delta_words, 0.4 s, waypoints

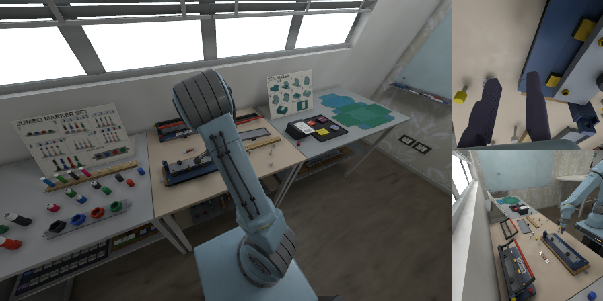R -57 588 485, 0 100 0, -80 0 60, 28. Head -23 46. Camera 669, 0 72 70, 100 0 0

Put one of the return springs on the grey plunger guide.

R right 49 down 2 near 8 ccw 36 E500500
